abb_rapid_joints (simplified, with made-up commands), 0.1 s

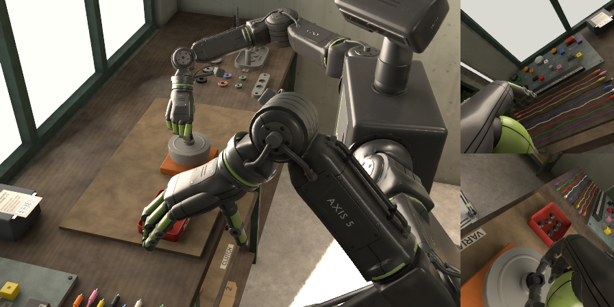R joints 89 54 -105 77 131 -68 -85, 487 -277 107, -1 -1 -100, -7 100 -1, 6, tips 18 32 106, 18 62 108, 7 44 65, -10 40 58, -21 40 53. L joints 34 101 14 106 104 -97 19, 327 441 457, 0 0 -100, -100 0 0, 96, tips 15 12 123, 21 -106 124, 4 -106 125, -13 -107 122, -28 -104 102. Torso joints 399. Base. Camera 227 951 976, 9 -80 -59, -99 -12 1
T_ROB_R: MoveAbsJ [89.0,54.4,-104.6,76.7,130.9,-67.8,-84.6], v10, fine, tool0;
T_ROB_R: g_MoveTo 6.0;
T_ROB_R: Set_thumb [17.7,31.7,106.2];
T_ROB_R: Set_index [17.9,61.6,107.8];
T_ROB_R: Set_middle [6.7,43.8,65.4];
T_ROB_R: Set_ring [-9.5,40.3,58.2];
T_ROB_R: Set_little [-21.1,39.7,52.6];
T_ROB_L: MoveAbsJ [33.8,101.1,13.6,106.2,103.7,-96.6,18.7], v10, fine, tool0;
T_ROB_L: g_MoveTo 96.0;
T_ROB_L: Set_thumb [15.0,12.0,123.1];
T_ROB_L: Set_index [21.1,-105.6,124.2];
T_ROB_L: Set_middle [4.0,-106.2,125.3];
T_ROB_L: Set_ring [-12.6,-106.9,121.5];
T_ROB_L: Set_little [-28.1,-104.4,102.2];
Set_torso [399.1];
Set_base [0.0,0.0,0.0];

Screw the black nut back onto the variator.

T_ROB_R: MoveAbsJ [91.8,62.7,-108.2,90.2,122.4,-48.9,-57.4], v600, fine, tool0;
T_ROB_R: g_MoveTo 0.0;
T_ROB_R: Set_thumb [18.5,40.4,102.5];
T_ROB_R: Set_index [20.0,50.7,102.4];
T_ROB_R: Set_middle [6.7,43.8,63.8];
T_ROB_R: Set_ring [-9.5,41.1,56.6];
T_ROB_R: Set_little [-21.0,40.3,51.7];
T_ROB_L: MoveAbsJ [33.8,101.0,13.6,106.3,103.6,-96.6,18.7], v10, fine, tool0;
Set_base [-0.1,-0.2,0.0];
